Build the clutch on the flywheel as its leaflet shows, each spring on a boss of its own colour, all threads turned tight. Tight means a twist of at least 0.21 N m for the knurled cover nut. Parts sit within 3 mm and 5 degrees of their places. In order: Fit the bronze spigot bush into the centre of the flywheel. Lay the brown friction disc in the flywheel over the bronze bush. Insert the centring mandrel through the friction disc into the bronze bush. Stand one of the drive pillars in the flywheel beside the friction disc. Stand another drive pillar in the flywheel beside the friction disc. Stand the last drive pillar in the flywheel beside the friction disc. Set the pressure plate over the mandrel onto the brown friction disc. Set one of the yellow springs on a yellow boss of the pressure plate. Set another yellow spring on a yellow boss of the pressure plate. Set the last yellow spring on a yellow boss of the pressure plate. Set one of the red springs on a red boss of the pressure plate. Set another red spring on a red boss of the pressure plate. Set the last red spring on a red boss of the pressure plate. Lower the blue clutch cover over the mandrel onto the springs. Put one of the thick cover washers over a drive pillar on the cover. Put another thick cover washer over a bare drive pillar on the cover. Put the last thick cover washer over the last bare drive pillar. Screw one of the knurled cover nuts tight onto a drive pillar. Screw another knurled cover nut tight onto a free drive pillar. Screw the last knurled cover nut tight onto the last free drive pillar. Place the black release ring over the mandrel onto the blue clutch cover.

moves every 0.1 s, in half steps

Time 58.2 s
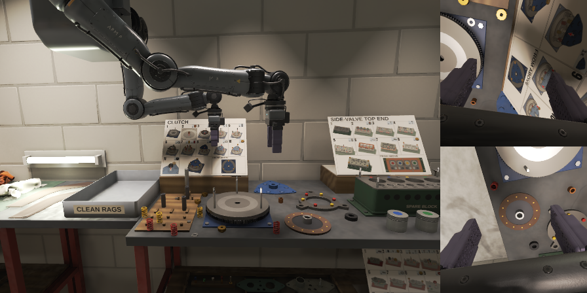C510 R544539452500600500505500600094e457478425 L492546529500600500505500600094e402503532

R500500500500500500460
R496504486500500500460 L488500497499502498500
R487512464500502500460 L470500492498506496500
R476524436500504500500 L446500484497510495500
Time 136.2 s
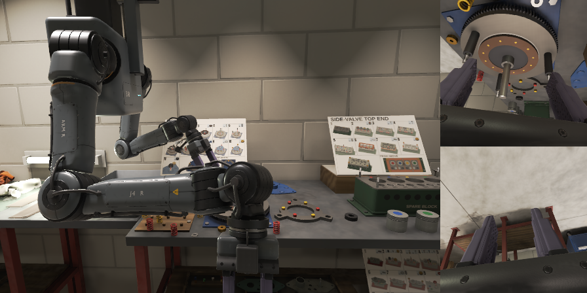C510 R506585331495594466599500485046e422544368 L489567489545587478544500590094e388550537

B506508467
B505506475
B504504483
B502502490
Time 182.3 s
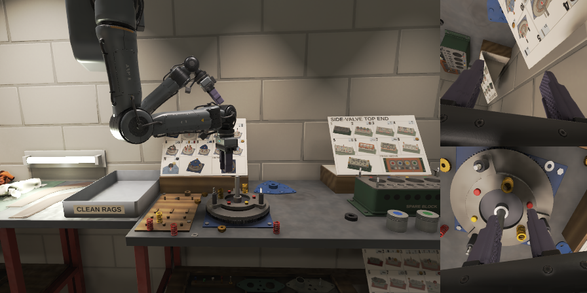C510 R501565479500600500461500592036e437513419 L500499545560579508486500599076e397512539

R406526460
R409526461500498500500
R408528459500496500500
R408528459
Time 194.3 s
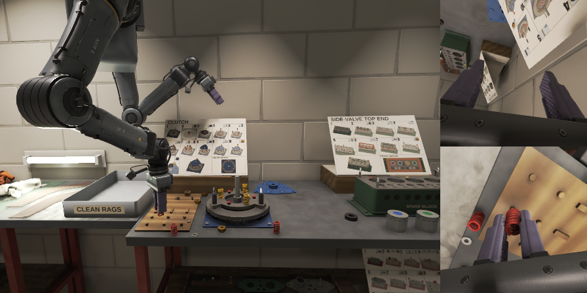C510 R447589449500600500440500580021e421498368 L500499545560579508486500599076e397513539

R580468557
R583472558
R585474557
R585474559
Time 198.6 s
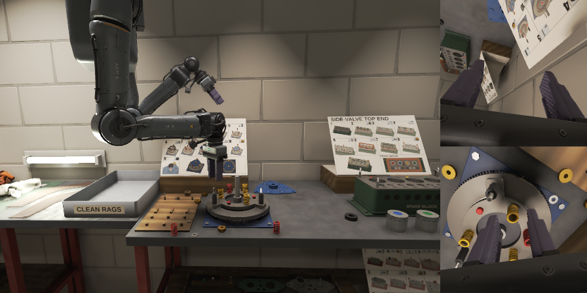C510 R491571472500600500440500580037e429513411 L500499545560579508486500599076e397513539

R427514420
R428514419
R428514419
R429514421500500500500
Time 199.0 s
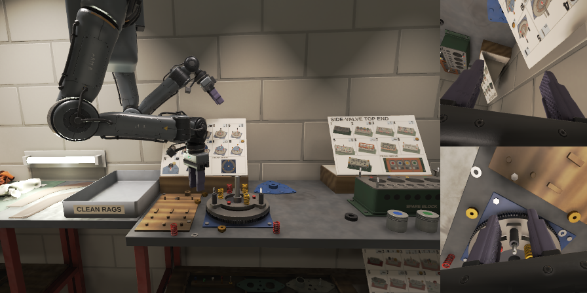C510 R475574454500600500440500580037e412507394 L500499545560579508486500599076e397513539

R429516421
R430520422
R443532436
R458548453e507470439
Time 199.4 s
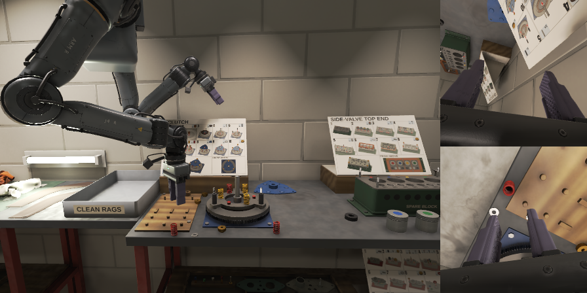C510 R461581439500600500440500580037e402497378 L500499545560579508486500599076e397512539

R476560472e527488459
R491564485e527502483
R496556497e522510499
R498542501e515508504
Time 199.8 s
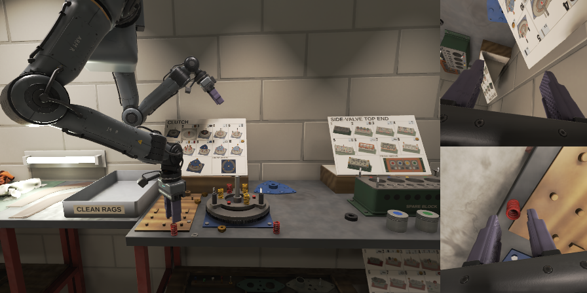C510 R458593436500600500440500580037e408496373 L500499545560579508486500599076e397512539

R500522500e508504503
hold
hold
hold
R502516499
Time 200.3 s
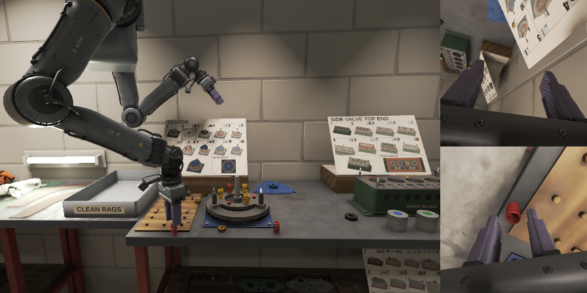C510 R458595436500600500440500580037e409497373 L500499545560579508486500599076e397512539

R502530499
R503530501
R500524500500500500463
R500514500
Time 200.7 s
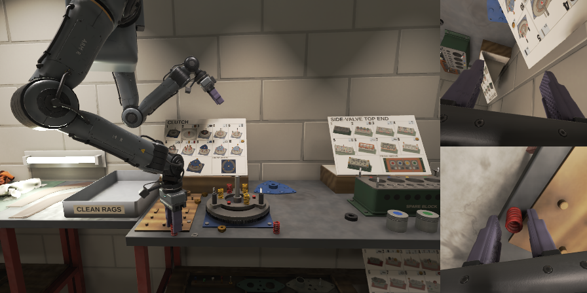C510 R459601436500600500440500580037e411499375 L500499545560579508486500599076e397512539

R500506500
hold
hold
hold
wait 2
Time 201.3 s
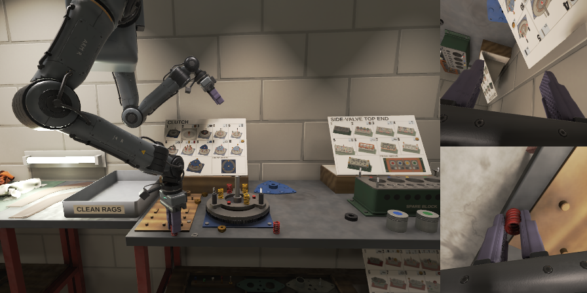C510 R459602436500600500440500580021e412499375 L500499545560579508486500599076e397512539

R501476502
R509450505
R529434515
R549428528
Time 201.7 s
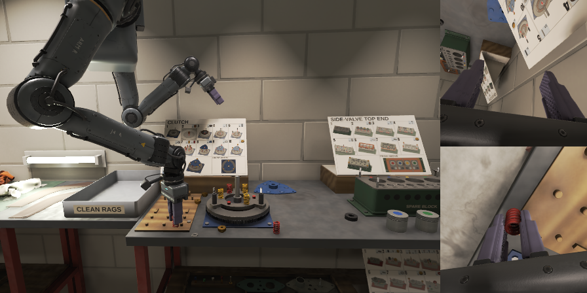C510 R461593437500600500440500580021e409498376 L500499545560579508486500599076e397512539

R568436541
R579448547
R585454548
R585456548
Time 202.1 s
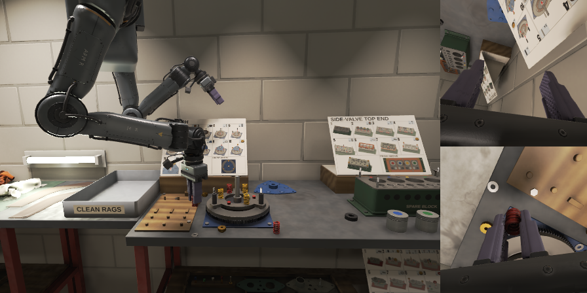C510 R478580447500600500440500580021e409506393 L500499545560579508486500599076e397512539

R585456548
R585458548
R582470547
R576488544
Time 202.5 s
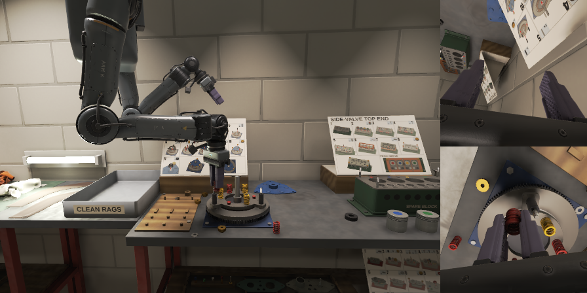C510 R497572458500600500440500580021e421512410 L500499545560579508486500599076e397512539

R554520530
R530548517
R511552504
R503540501
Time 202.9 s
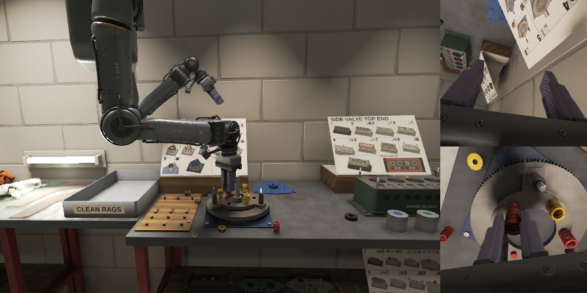C510 R505579462500600500440500580021e432513412 L500499545560579508486500599076e397512539

R500522500
hold
R500500500
hold
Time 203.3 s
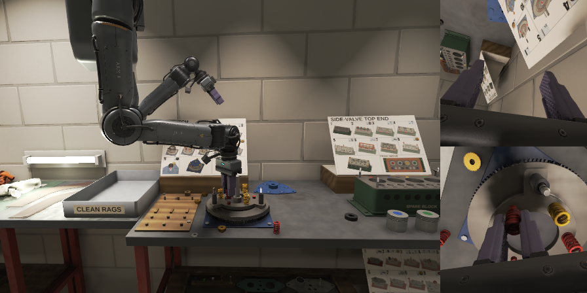C510 R505582462500600500440500580021e433513411 L500499545560579508486500599076e397512539

R500502500
R500510500
R502520499
R502522499
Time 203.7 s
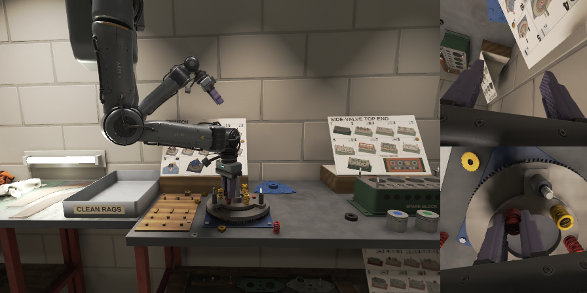C510 R505585462500600500440500580021e434513410 L500499545560579508486500599076e397512539

R500520500
hold
hold
hold
R500502500500500500510
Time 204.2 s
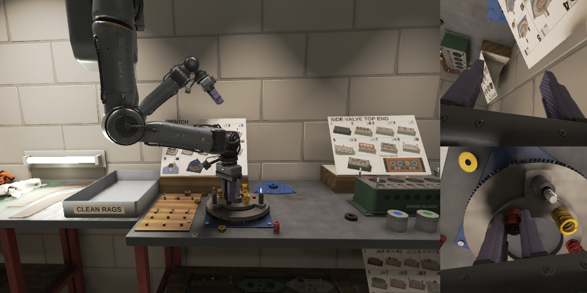C510 R505587462500600500440500580021e435513410 L500499545560579508486500599076e397512539

R500502500500500500509
hold
hold
hold
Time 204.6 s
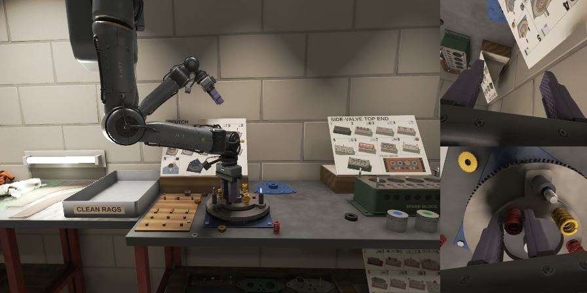C510 R505587462500600500440500580030e435513410 L500499545560579508486500599076e397512539

hold
hold
R500480500
R502456499
R506436495
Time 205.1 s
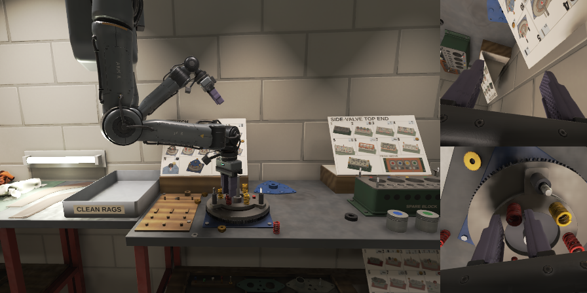C510 R505581462500600500440500580030e433513411 L500499545560579508486500599076e397512539

R518428487500500500507
R545454470
R567488455498500501500
R577514448
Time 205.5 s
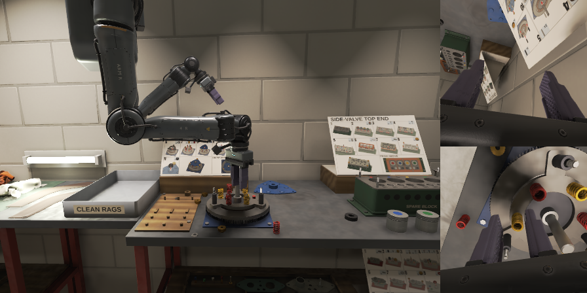C510 R516573454500600500440500580037e434513417 L500499545560579508486500599076e397512539

R577528448
R575532447
R575534449
R572538451
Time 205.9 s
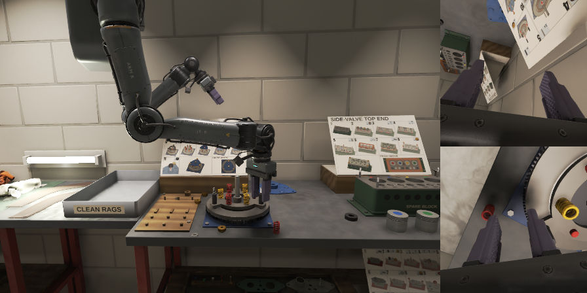C510 R533581443500600500440500580037e448512416 L500499545560579508486500599076e397512539

R565540456
R550546465
R533550476
R516544488
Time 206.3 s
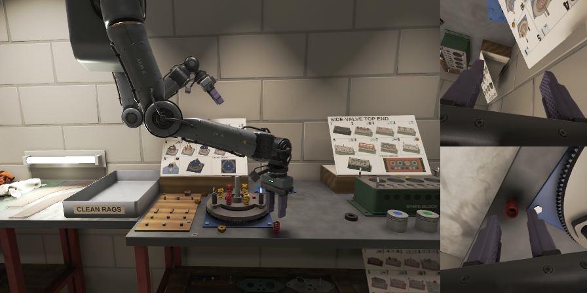C510 R543591436500600500440500580037e461509413 L500499545560579508486500599076e397512539

R507532497
R502518499
hold
hold
hold
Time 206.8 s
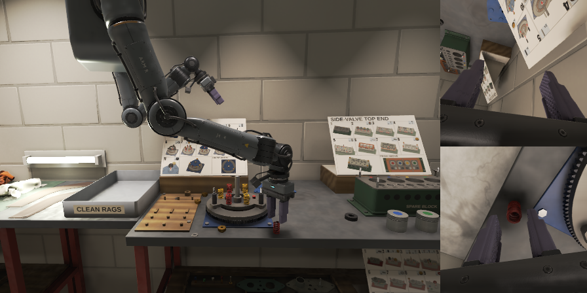C510 R543595436500600500440500580037e463508412 L500499545560579508486500599076e397512539

R498516501
R496532502
R499534503
R501526502500500500463
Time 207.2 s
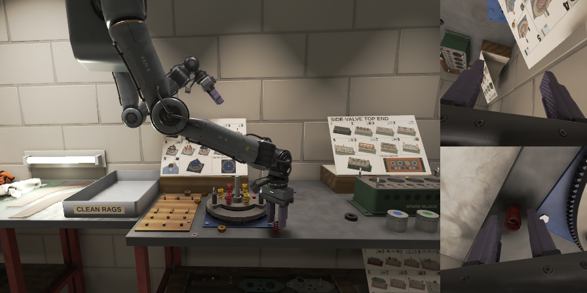C510 R543600436500600500440500580037e466507412 L500499545560579508486500599076e397512539

R500516500
hold
hold
hold
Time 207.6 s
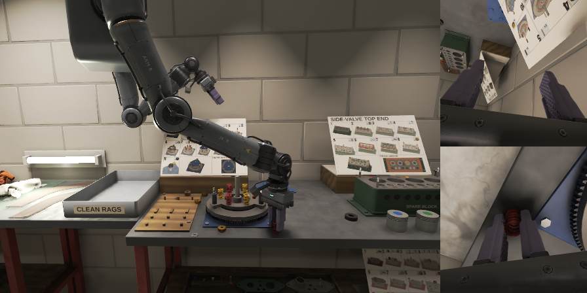C510 R543602436500600500440500580021e467507413 L500499545560579508486500599076e397512539

hold
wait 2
R500478500
R500454500
R500430500
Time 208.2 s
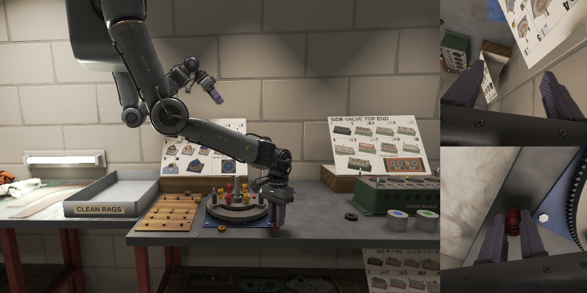C510 R543597436500600500440500580020e464508412 L500499545560579508486500599076e397512539

R499414503
R494408516
R488414535
R481430558
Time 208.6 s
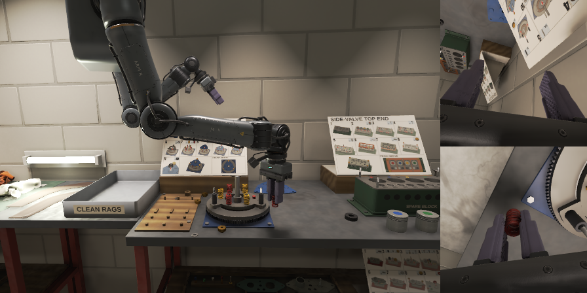C510 R542577440500600500440500580020e457510416 L500499545560579508486500599076e397512539

R474448576
R470462587
R469470590
R470476591
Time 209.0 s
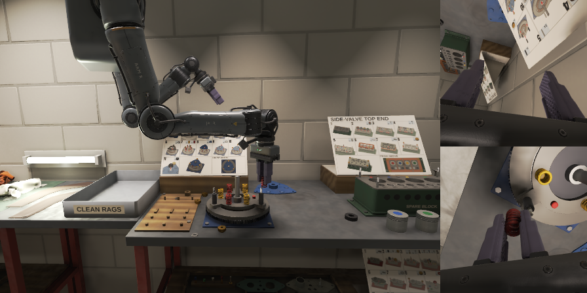C510 R535568458500600499440500580020e454511423 L500499545560579508486500599076e397512539

R471486589
R477512568
R483538548
R491554524
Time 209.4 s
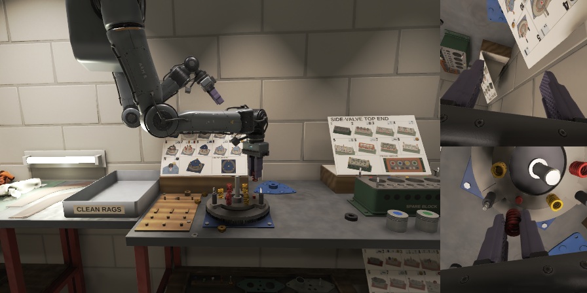C510 R530570473500600499440501580020e455510426 L500499545560579508486500599076e397512539

R498560510
R501550502502500499500
R500536500
R500520500
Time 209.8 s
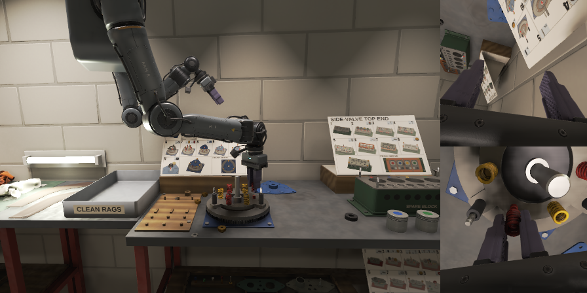C510 R530581475500600500440500580020e458509425 L500499545560579508486500599076e397512539

R500506500
hold
hold
R500510500
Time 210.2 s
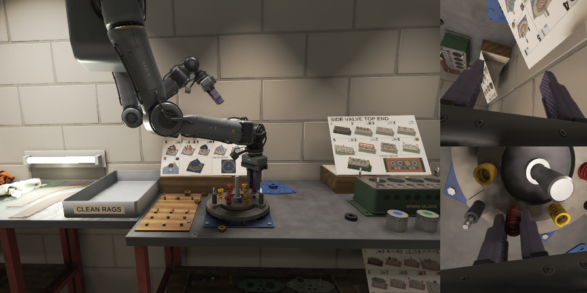C510 R530582475500600500440500580020e458509425 L500499545560579508486500599076e397512539

R500520500
R500522500501500502500
R500518500
R500512500
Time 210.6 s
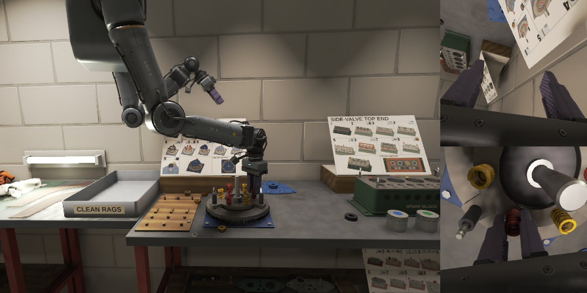C510 R530587475499600500440499580020e459509425 L500499545560579508486500599076e397512539

hold
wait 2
R500500500500500500510
R500502500
hold
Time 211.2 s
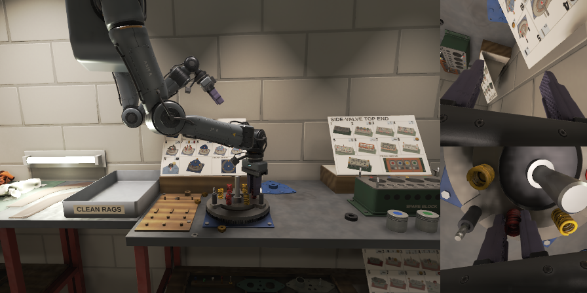C510 R530587475499600500440499580020e459509425 L500499545560579508486500599076e397512539

hold
hold
hold
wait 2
R500476500
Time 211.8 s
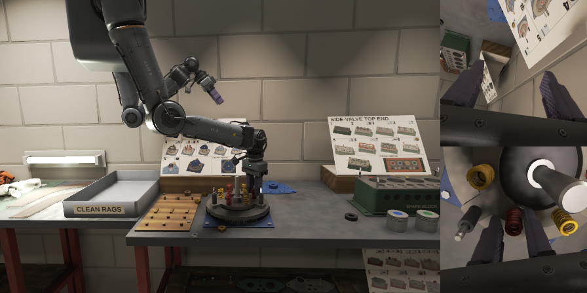C510 R530587475499600500440499580030e459509425 L500499545560579508486500599076e397512539

R500450500
R500432500
R499424503
R498436501
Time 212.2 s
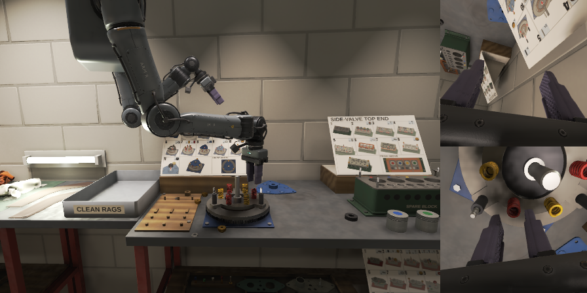C510 R530573475499600501440499580030e455510426 L500499545560579508486500599076e397512539

R500456500498500501500
R500478500
hold
hold
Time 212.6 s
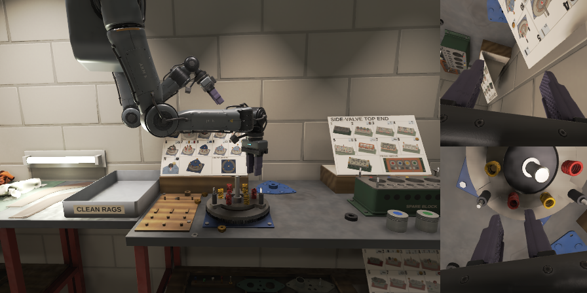C510 R530567475499600500440500580030e454510428 L500499545560579508486500599076e397512539

hold
B500500498
B500500492
B500500483
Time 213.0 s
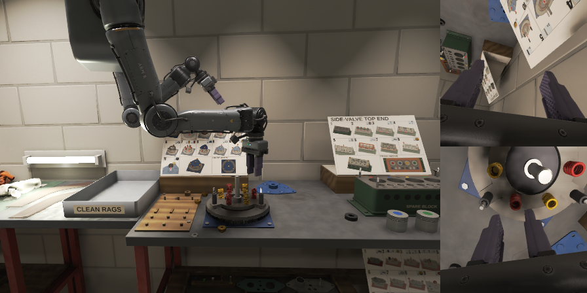C510 R530567473499600500441500581030e454510427 L501499544560579507488500599076e397512539

B500500473
B500500465
B500500457
B500500449
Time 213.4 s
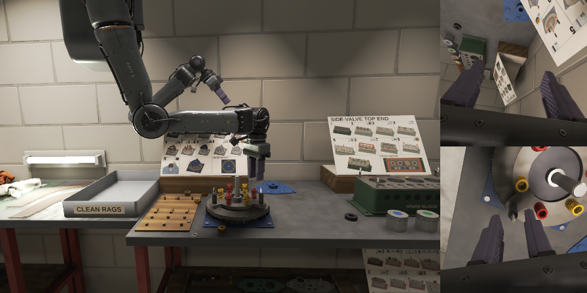C510 R529567458499600500451500587030e449510422 L509499532561579500500500600076e405512539

B500500443
B500500437
B500500432
B500500428
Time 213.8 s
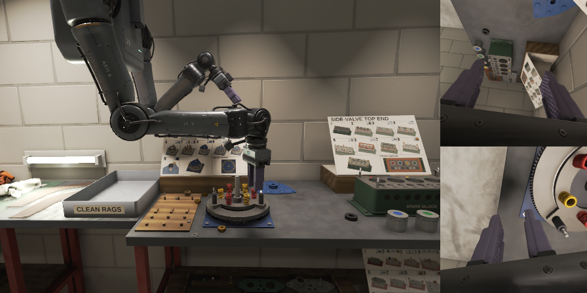C510 R525567433499600500469499595030e439510415 L520499510560579488520500598076e418512538

B500500424
B500500422
B500500421
B500500421
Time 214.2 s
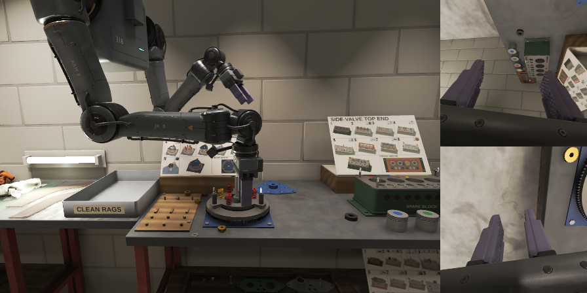C510 R512567405499600501493499600030e425510408 L526499480555579474543500590076e434512533

B500500421
B500500423
B500500426
B500500430
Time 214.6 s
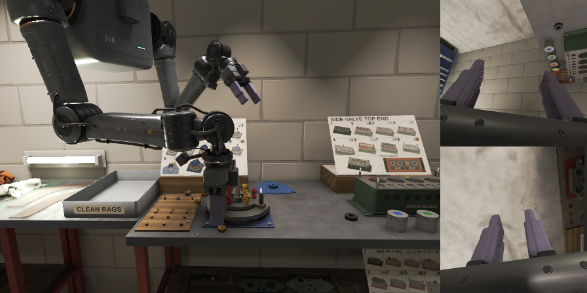C510 R494567381499600501517499599030e410510404 L525499451547579462563500578076e448512524

B500500435
B500500441
B500500448
B500500455
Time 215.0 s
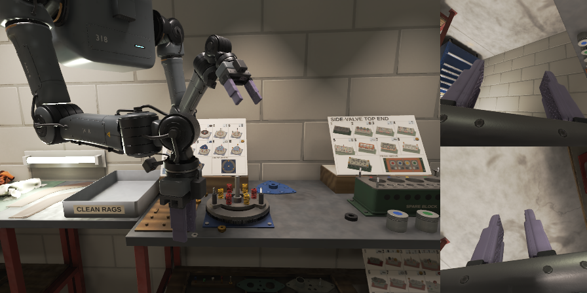C510 R477567367499600501534499594030e398510404 L520499430540579454576500566076e458512514

B500500463
B500500471
B500500479
B500500488
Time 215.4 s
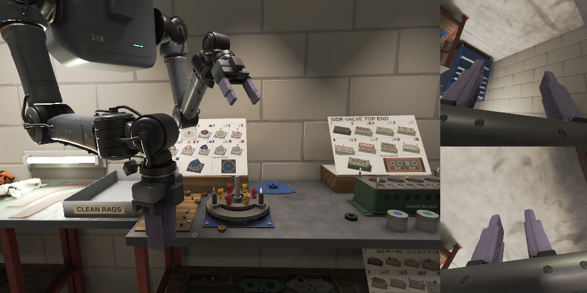C510 R468567361499600501542499591030e392510405 L516499421536579451581500559076e462512509

hold
hold
L507512519502498504483 B500500500
L516526539503496505500
